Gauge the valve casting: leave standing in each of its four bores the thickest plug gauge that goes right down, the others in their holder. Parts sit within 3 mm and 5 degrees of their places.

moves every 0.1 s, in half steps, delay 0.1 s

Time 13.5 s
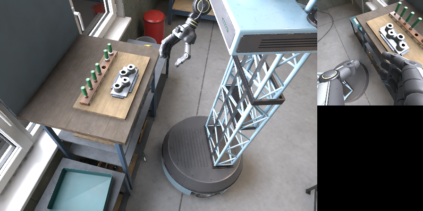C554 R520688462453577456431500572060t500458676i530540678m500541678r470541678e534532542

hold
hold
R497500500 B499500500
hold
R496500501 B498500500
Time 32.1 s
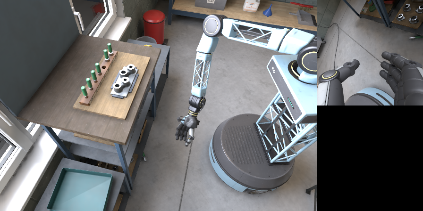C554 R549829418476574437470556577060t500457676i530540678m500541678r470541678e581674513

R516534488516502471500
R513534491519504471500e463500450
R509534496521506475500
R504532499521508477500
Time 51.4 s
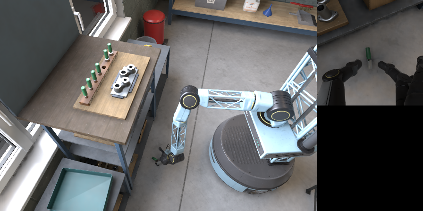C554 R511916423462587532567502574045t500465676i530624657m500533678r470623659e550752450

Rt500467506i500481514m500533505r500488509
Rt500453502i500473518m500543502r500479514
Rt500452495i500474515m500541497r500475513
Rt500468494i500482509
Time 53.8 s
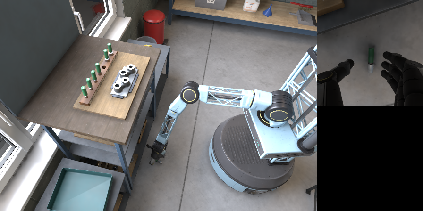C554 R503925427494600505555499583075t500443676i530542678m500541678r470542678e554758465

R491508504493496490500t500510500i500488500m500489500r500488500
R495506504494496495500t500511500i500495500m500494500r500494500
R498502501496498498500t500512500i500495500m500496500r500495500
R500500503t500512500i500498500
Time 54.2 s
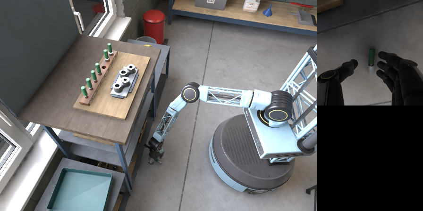C554 R501927428500600500553500585052t500455676i530531678m500530678r470531678e557765471

Rt500512500
Rt500502500i500498500m500498500r500498500
Rt500501500i500499500m500499500r500499500
R500502500t500502500
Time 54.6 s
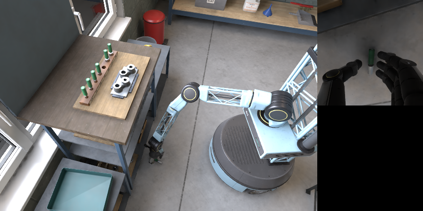C554 R501927428500600500553500585041t500464676i530528678m500528678r470528678e557766472

R502506499500502500500t500502500
R503508498t500506498i500498499m500497499r500497499
R503510498502502499500t500502500i500501500m500501500r500501500
R500512500t500502500i500499500m500500499r500500499
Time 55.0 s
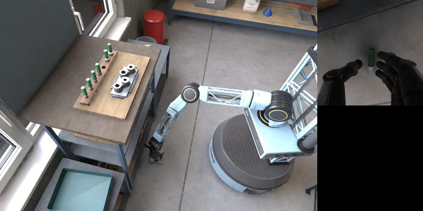C554 R502928427500600500554500584036t500468675i530527678m500527678r470527678e557767471

R500512500t500504500i500498500m500499500r500499500
R500510500t500501500i500501500m500501500r500501500
R500510500t500501500
R500512500
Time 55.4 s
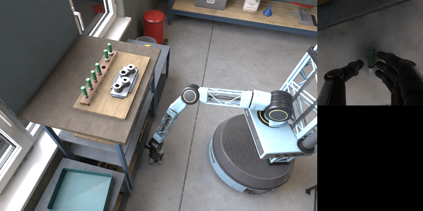C554 R502931427501600500554499584035t500469676i530527678m500527678r470527678e557769470

R500512500
R500512500
R500510500
R500508500
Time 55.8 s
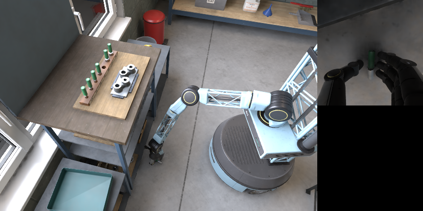C554 R502934427501600500554499584036t500469676i530529678m500528678r470528678e557772470

R500508500
R500508500
R500506500
R500506500
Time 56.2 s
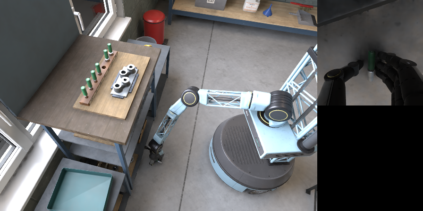C554 R502935427501600500554499584036t500469676i530529678m500528678r470528678e558773469

R500506500
R500500500
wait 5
Rt500499501
Rt500503500i500497500m500497500r500497500
Rt500506500i500493500m500493500r500493500
Rt500510500i500490500m500490500r500490500
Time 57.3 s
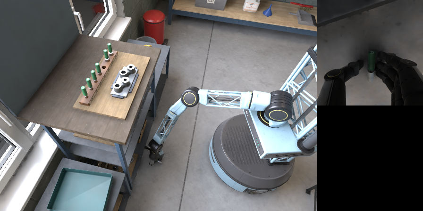C554 R502935427501600500554500584035t500470676i530528678m500528678r470528678e558774469

Ri500493500m500493500r500493500
Rt500504499i500499500m500499500r500499500
Rt500508497i500497499m500497499r500497499
Rt500512496i500494498m500494498r500494498
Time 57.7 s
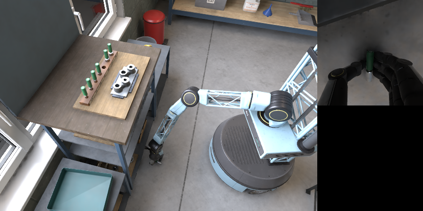C554 R501935427500600500554500584020t500477676i530520678m500520678r470520678e558774469

hold
R500500500
hold
R500502500
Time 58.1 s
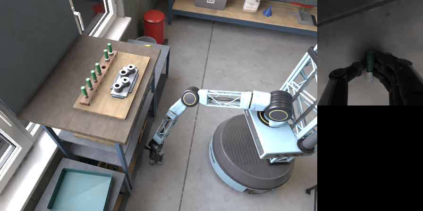C554 R502936428501600500554500584016t500480675i530519677m500519678r470519678e558774469

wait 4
R504484499501500502500
R510468500501498504500
R511448505502498506500
R513436508502498503500
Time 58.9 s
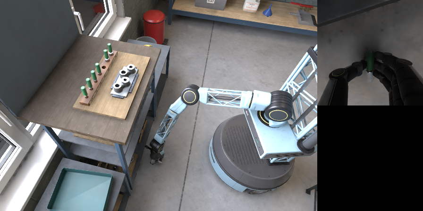C554 R503930428498600501553500584016t500480675i530519677m500519678r470519678e556766470

R515426511502498503500
R517430517504498505500
R517436520507496510500
R518442521509496516500
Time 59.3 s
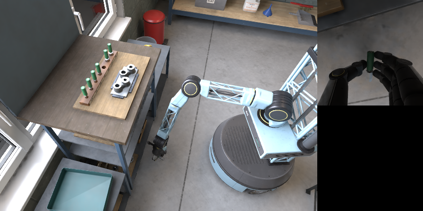C554 R506916431494600503552501585016t500480675i530519677m500519677r470519678e555752472

R518444521511496519500
R518444524511498519500
R519446526510498517500
R520444530511498519500
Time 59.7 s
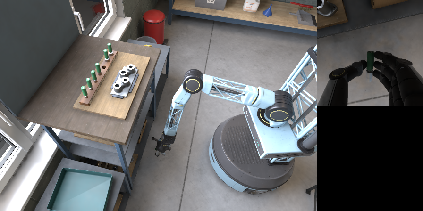C554 R510904436479597511550501587016t500480675i530519677m500519677r470519678e554733465

R522434536514496522500
R523422542514496527500e526446546
R525414548516496528500e523436525
R527410550516496528500e519426499
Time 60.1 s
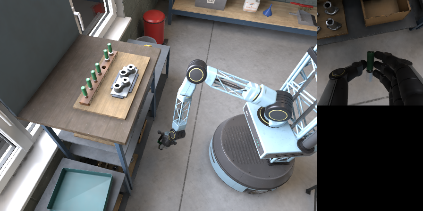C554 R515887446460589520547501588016t500480675i530519677m500519677r470519678e560718475

R526408553516496528500e520428497
R523408552514496527500e518430484
R520410555513496525500e521434492
R517410554515496524500e521438492
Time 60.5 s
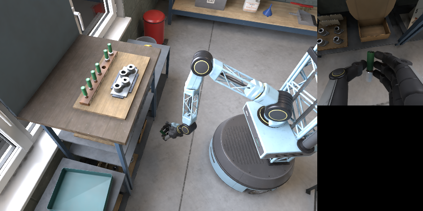C554 R519866457442577526543502590016t500480675i530519677m500519677r470519678e565703474

R517414557513494525500e521444487
R513418552510490525500e525454504
R512426551509484526500e524464512
R513434548506480528500e515474504
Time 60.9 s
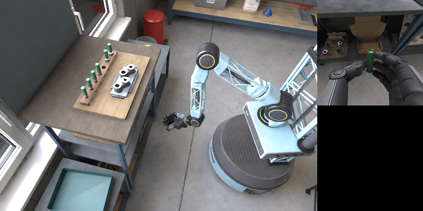C554 R522848469427563526536502593016t500480675i530519677m500519677r470519678e570692475

R510438545503476528500e510480493
R510438545503474528500e506484495
R509434546503474528500e510490507
R509434546501474529500e509496516
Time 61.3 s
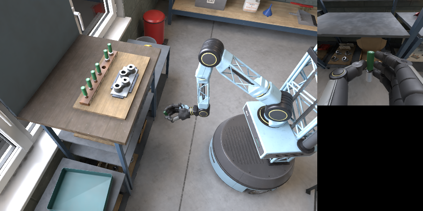C554 R524834478412546512517506598016t500480675i530519677m500519677r470519678e573687474

R508434549501474529500e509500519
R507432550503476528500e503504508
R508430551503476528500e500506507
R505428551502474530500e497514512
